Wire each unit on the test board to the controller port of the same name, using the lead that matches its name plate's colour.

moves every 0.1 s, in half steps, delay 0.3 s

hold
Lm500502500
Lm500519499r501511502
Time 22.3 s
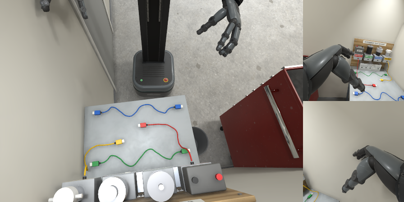C569 R429602368485561423408463489096t517487622i529606624m506607625r482607621e433614488 L548611348437561452460527588096t517513622i529394624m506393625r482393621e615594469

Lm500544486r504542495
Li500501500m500555464r505563468
Lm500540458r503550450
Lm500517470r501523457
hold
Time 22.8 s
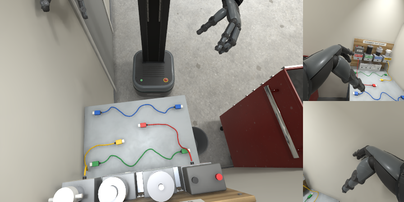C569 R429602368485561423408463489096t517487622i529606624m506607625r482607621e433614488 L548611348437561452460527588080t517513622i529395624m506439609r486438613e615594469

Lm500502494r500501493
Lm500501495r500499495
Rm500498500
Rm500481499r501490501
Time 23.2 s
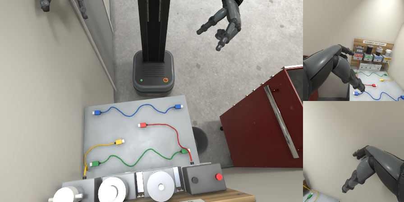C569 R429602368485561423408463489096t517487622i529606624m506607625r482607621e433614488 L548611348437561452460527588071t517513622i529395624m506456578r487461570e615594469

Rm500456486r504458495
Ri500499500m500445464r505437468
Rm500459458r503450449
Rm500483470r501478455
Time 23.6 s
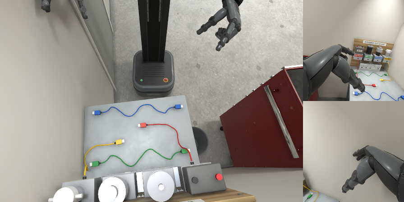C569 R429602368485561423408463489091t517487622i529606624m506584622r484590622e433614488 L548611348437561452460527588071t517513622i529395624m506457575r487460567e615594469

Rm500496487
Rm500499494r500500492
Ri500499501m500500495 Li500501501
R504500498503498502500t500506502i499489502 Lt500494502i499511502
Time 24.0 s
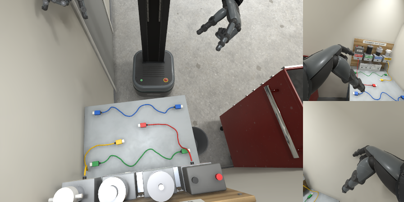C569 R429602368485561423408463489071t517487622i529605624m506544580r487540570e433614488 L548611348437561452460527588071t517513622i529395624m506457575r487460567e615594469

R509502494505496506500t500511502i498484502 Lt500489502i498516502
R517504487509492511500t500512501i499487500 Lt500488501i499513500
R523504482513488517500t500512500i499491499 Lt500488500i499509499
R528506478516486519500t500510500i499490500 Lt500490500i499510500
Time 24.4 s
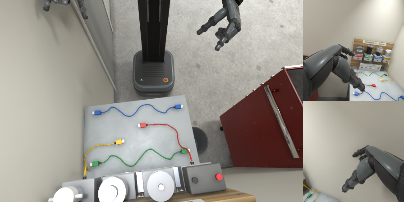C569 R430602367484563424409461487060t517493624i528594626m506544575r487540567e433614487 L548611348437561452460527588060t517507624i528406626m506457575r487460567e615594469

R530508475519486521500t500512500i499488500 Lt500488500i499512500
R533508475520484524500t500512500i499488500 Lt500488500i499512500
R533508475520484524500t500510500i500495500 Lt500490500i500505500
R533506475518484523500t500509500i500496500 Lt500491500i500504500
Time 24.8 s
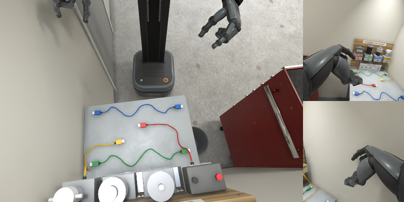C569 R435604363482569430417451473039t517507624i527580625m506544575r487540567e432616481 L548611348437561452460527588038t517493624i527419625m506457575r487460567e615594469

R536506474519484521500t500504500i499492499r500500499e490504459 Lt500496500i499508499
R535508476521484522500t502523495i498472492m500500497r500500497e492504457 Lt502477495i498528492m500500497r500500497
R533508475520482524500t500501500i500501500m500499500r500500501 Lt500499500i500499500m500499500r500499500
R533508475520482524500m500500501r500500501 Lm500500501r500500501
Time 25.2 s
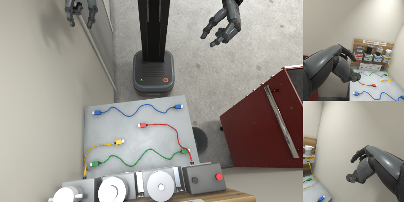C569 R443605357477575438431442456023t517518624i526572625m506544575r487540567e430617472 L548611348437561452460528587023t517482624i526428625m506457575r487460567e615594469

R535508476520484524500m500500502
R535508476519484521500
R536508474519484521500t500499500 Lt500501500
R536508474520484524500
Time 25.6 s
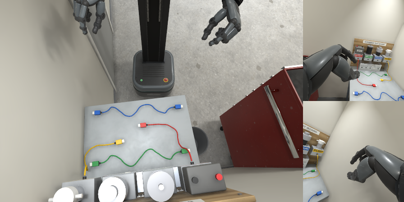C569 R450607352469579447450439439020t517521624i526571625m506544575r487540567e430618463 L548611348437561452460527588020t517479624i526429625m506456575r487460567e615594469

R533508475520484524500
R535508476519482521500
R536508474519482521500
R533508475518484523500
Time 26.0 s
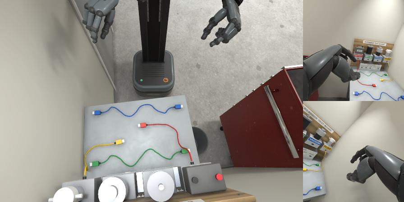C569 R458609346461580455469442425022t517520624i526573625m506544575r487540567e432618454 L548611348437561452460527587022t517480624i526427625m506457575r487460567e615594469

R530508479518486520500
R525506483514488515500e503494468
R519504487509492511500
R509504494505496506500
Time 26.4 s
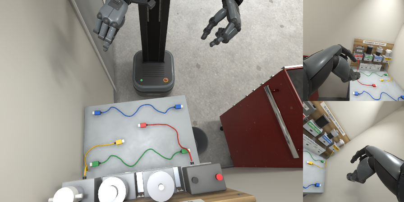C569 R465611341452579461488450414022t517520624i526573625m506544575r487540567e435617445 L548611348437561452460527588022t517480624i526427625m506457575r487460567e615594469

R503500500
hold
R500498500500500500500
hold
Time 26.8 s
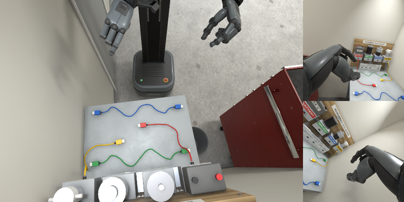C569 R467612340449578463494454411022t517520624i526573625m506544575r487540567e435616441 L548612348437561452460527588022t517480624i526427625m506457575r487460567e615594469

hold
B500500505
B500500519
B500500537
R504500501 L503500502 B500500553
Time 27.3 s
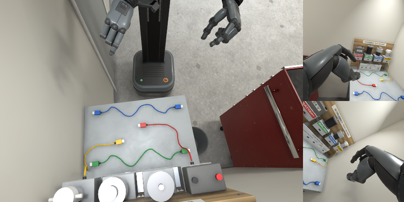C569 R467611340449578463494454411022t517520624i526573625m506544575r487540567e435616441 L548612348437561452460527588022t517480624i526427625m506457575r487460567e615594469

L508500503 B500500562
B500500564
R502500501500498500500 B500500561
B500500552
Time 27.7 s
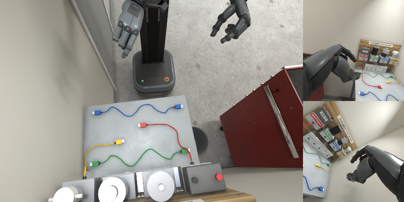C569 R484612336454578457505454411022t517520624i526573625m506544575r487540567e442616432 L564612354443561445450527582022t517480624i526427625m506457575r487460567e615594486

R494500501500500500500 B500500539
B500500522
R497500498 L497500498 B502500506
R497500498 L495500496 B510500498
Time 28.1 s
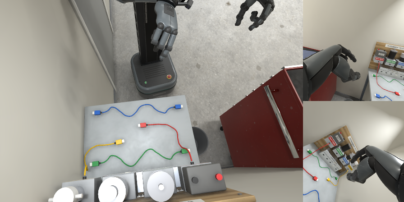C569 R511612335463578449521454414022t517520624i526573625m506544575r487540567e450616422 L586612367453561436436527572022t517480624i526427625m506457575r487460567e613594504

B522500498
B534500499
B544500500
B552500500
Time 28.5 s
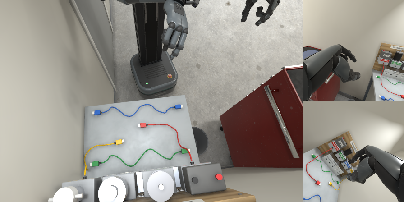C569 R514611334464578448523453414022t517520624i526573625m506544575r487540567e452616417 L588611367455560434435528570022t517480624i526427625m506457575r487460567e614594501

R503504492 B558500501
B561500501
B562500501
B562500501
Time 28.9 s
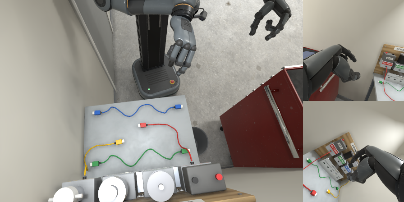C569 R521611313464578449523454414022t517520624i526573625m506544575r487540567e459616396 L595611346455561435435527571022t517480624i526427625m506457575r487460567e621594479

B558500501
B552500501
B544500501
B534500500
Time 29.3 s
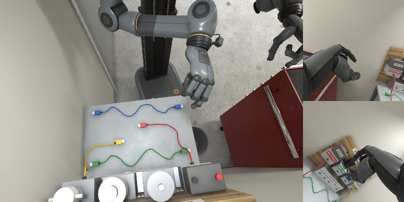C569 R530612287464578449523454414022t517520624i526573625m506544575r487540567e468616371 L604611321455561434435527570022t517480624i526427625m506457575r487460567e629594454

B523500500
B511500500
B502500496
B499500486
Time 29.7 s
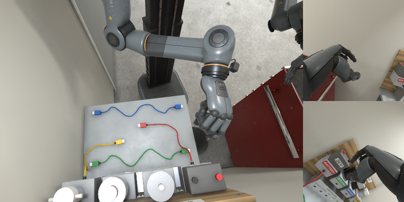C569 R536612269464578449523454414022t517520624i526573625m506544575r487540567e473616356 L610612303455561435434527570022t517480624i526427625m506457575r487460567e635594439

B499500472
R497500498 B500500458
R496504492 L497502490 B500500447
R495504494500502500500 B500500439
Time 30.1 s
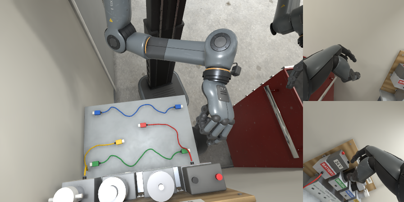C569 R533611269463578449521454414022t517520624i526573625m506544575r487540567e471616357 L608611301453560435436528572022t517480624i526427625m506457575r487460567e636594435

B500500433
B500500429
B500500425
B500500425
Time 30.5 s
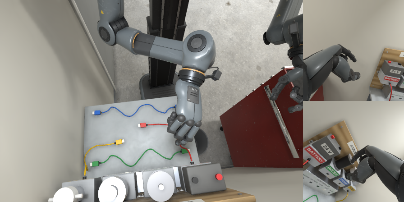C569 R508612269454578457506454411022t517520624i526573625m506544575r487540567e462616368 L588612288443561444449527582022t517480624i526427625m506457575r487460567e638594414

L498500499 B500500426
B500500431
B500500438
B500500447
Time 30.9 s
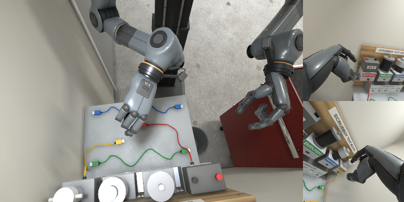C569 R476611278446578468485454413022t517520624i526573625m506544575r487540567e453616384 L558611278432561458469528591022t517480624i526427625m506457575r487460567e635594389

B500500457
L503500502 B500500468
R504500498 L504500501 B500500481
L506500499
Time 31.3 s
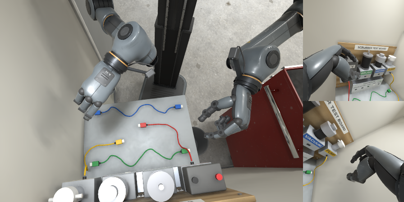C569 R452612289441578478470454417022t517520624i526573625m506544575r487540567e449616396 L532611274426561471486527595022t517480624i526427625m506457575r487460567e629594371

R504498498
hold
hold
hold
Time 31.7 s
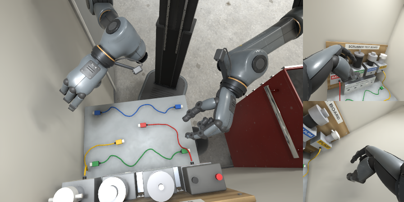C569 R446612292440578481466454418022t517520624i526573625m506544575r487540567e449616399 L526611274425561475491527596022t517480624i526427625m506457575r487460567e628594367

hold
hold
R500506500e500506500 L500506500e500506500
R500516500e500518500 L500518500e500518500
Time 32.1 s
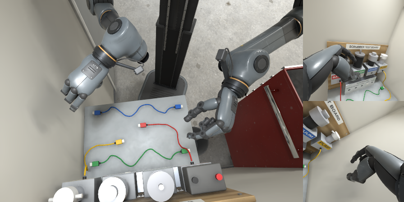C569 R447611292440578481466454418022t517520624i526573625m506544575r487540567e449616399 L526611274425561475490527596022t517480624i526427625m506457575r487460567e628594368

R500528500e500530500 L500528500e500528500
R500538500e500538500 L500536500e500538500
R500546500e499542502 L500546500e498544503
R500552500e499542504 L500552500e496548505
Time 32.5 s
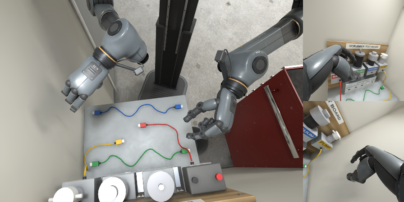C569 R447614292440578481466454418022t517520624i526573625m506544575r487540567e449620399 L526614274425561475490527596022t517480624i526427625m506457575r487460567e628598368

R500548500e500542503 L500548500e498546503
R500542500e500542500 L500542500e500542500
R500540500e500542500 L500540500e500540500
R500540500e500540500 L500540500e500540500
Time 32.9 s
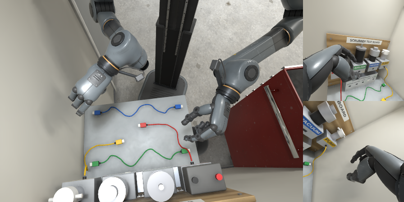C569 R447625292440578481466454418022t517520624i526573625m506544575r487540567e449629399 L526625274425561475490528596022t517480624i526427625m506457575r487460567e627608368

R500538500e500540500 L500538500e500538500
R500538500e500540500 L500540500e500538500
R499538502e500540500 L500538500e501538498
R499540502e500540500 L499538502e500540500
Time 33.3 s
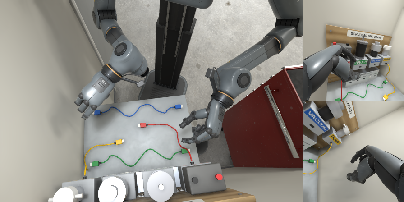C569 R447634292440578481466454418022t517520624i526573625m506544575r487540567e449638399 L526634274425561475490528596022t517480624i526427625m506457575r487460567e627617368

R500540500e500540500 L499538502e500540500
R500540500e500540500 L500540500e500540500
R500538500e500540500 L500540500e501538498
R500538500e500540500 L500538500e500538500
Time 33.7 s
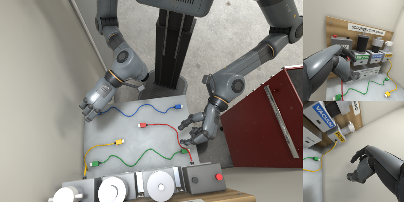C569 R447643292440578481466454418022t517520624i526573625m506544575r487540567e449647399 L526643274425561475490528596022t517480624i526427625m506457575r487460567e627626368

R500538500e500540500 L500538500e500540500
R500540500e500540500 L500540500e500540500
R500540500e500540500 L500540500e500540500
R500534500e500540497 L500534500e504536498
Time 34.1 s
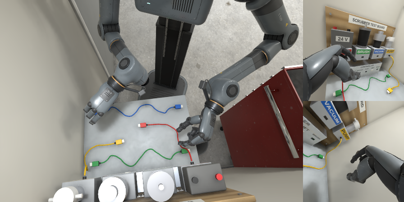C569 R447652292440578481466454418022t517520624i526573625m506544575r487540567e449656399 L526651274425561475490528596022t517480624i526427625m506457575r487460567e627634368

R502524501e499538494 L500524500e506530495
R500512500e501522496 L500512500e505516496
hold
hold
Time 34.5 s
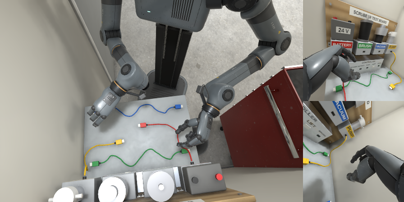C569 R447660292440578481466454418022t517520624i526573625m506544575r487540567e449665399 L526660274425561475490527596022t517480624i526427625m506457575r487460567e628642368

hold
hold
hold
hold
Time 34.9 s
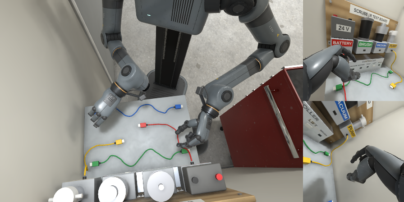C569 R447660292440578481466454418022t517520624i526573625m506544575r487540567e449665398 L526660274425561475490528596022t517480624i526427625m506457575r487460567e628643367

L497500498502500501500
L491502496504500501500
L484502491506500502500
R500500500 L478504486509498501500
L470506483512500504500
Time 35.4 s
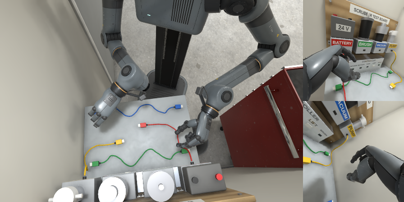C569 R447660292440578481466454418022t517520624i526573625m506544575r487540567e449665399 L525660273424561476490526596022t517480624i526427625m506457575r487460567e628643366

L463506483515500503500
L458506482517500500500e477502449
L453508483518502498500
L446508486521504498500
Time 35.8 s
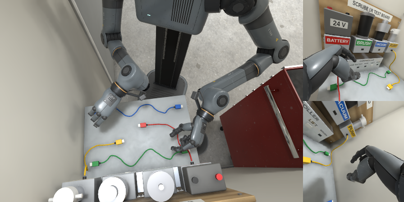C569 R447660292440578481466454418022t517520624i526573625m506544575r487540567e449665399 L519662270423561481489517598022t517480624i526427625m506457575r487460567e624643358

L441510489524504495500
L440510494525506489500e463478424
L441508497525508486500e464468420
L444508502525508483500e460462422
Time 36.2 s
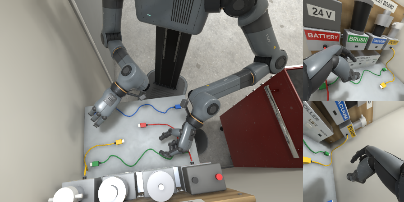C569 R447660292440578481466454418022t517520624i526573625m506544575r487540567e449665399 L507664267424564493492501600022t517480624i526427625m506457575r487460567e617643344

L448508507524508478500e456456424
L456506510524508473500e452448426
L463502513524508470500e452442430
L472496515521510468500e452436436
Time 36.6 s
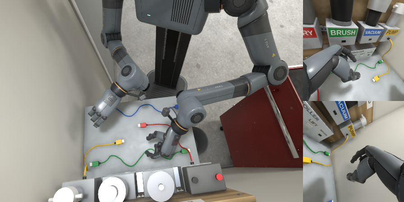C569 R447660292440578481466454418022t517520624i526573625m506544575r487540567e449665399 L495667268433574510497483599022t517480624i526427625m506457575r487460567e608635327

L485492514519508467500e453428442
L495486514519506464500e455426450
L503480512517506463500e453422456
L511476513514504463500e457420464
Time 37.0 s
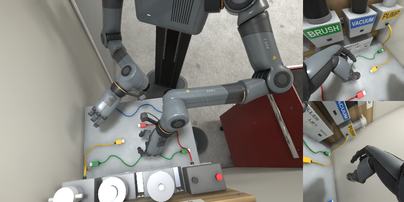C569 R447660292440578481466454418022t517520624i526573625m506544575r487540567e449665399 L489667272453584527496468595022t517480624i526427625m506457575r487460567e598621313

L517470510513502465500e463424473
L521464508512502467500e465424480
L524462508511500468500e466430485
Re498498499 L525460506508498471500e470434491
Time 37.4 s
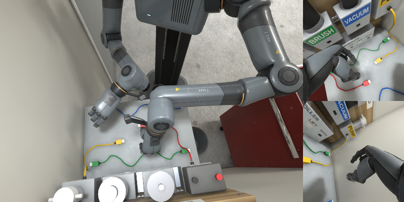C569 R447660292440578481466454418022t517520624i526573625m506544575r487540567e449665399 L493662274479590537488460591022t517480624i526427625m506457575r487460567e589604305

L524460508506498475500e472440495
L524460505505498476500e477448498
L519464504505498479500e482450502
L516470505505498484500e486464502
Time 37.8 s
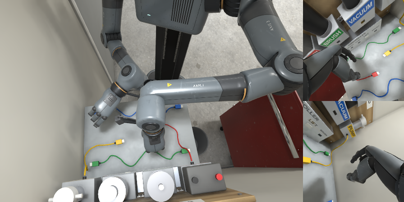C569 R447660292440578481466454418022t517520624i526573625m506544575r487540567e449665399 L499654276498590543478458588022t517480624i526427625m506457575r487460567e583589303

L512474504504498488500e490472503
L510484503503498492500e493478503
L504490501
hold
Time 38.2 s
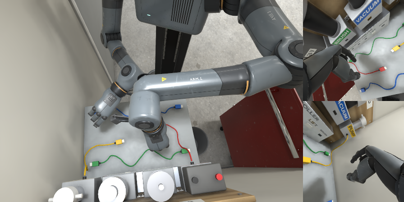C569 R447660292440578481466454418022t517520624i526573625m506544575r487540567e449666398 L504647277509588546471458586022t517480624i526427625m506457575r487460567e580581303

hold
R497506493502496501500 L506510499496504495500
R496512485505490504500 L512520497493508493500
R492520477508484503500 L525532493488510489500
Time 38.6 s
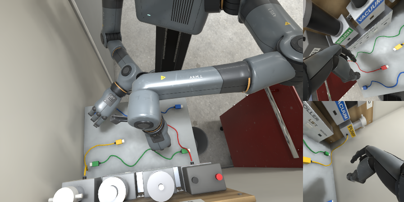C569 R447660292440578481466454418022t517520624i526573625m506544575r487540567e449665398 L504645277510588546470458586022t517480624i526427625m506457575r487460567e579579304

R488526472509478504500 L539542491485512484500
R483532468510474507500 L547552490481516482500
R484536464511472508500 L550558489478518479500
R490538459513470507500 L540562489479518478500
